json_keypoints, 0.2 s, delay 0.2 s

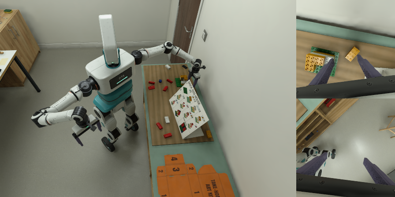R 303 -402 333, 0 0 -100, 0 -100 0, 128. L 390 660 92, 0 -1 -100, 93 -38 1, 81. Base. Camera 876 -525 1336, -41 47 -78, 72 69 3
{"right": {"points": [303.4, -402.1, 452.6, 303.4, -328.2, 332.6, 303.4, -476.2, 332.6]}, "left": {"points": [389.9, 660.4, 212.3, 437.3, 640.7, 92.6, 343.4, 678.8, 92.0]}, "base": [0.0, 0.0, 0.000]}

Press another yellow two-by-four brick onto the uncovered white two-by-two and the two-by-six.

{"right": {"points": [303.4, -402.0, 452.5, 303.5, -328.0, 332.5, 303.5, -476.0, 332.5]}, "left": {"points": [414.1, 648.8, 191.3, 464.0, 660.5, 71.5, 365.6, 636.1, 71.1]}}
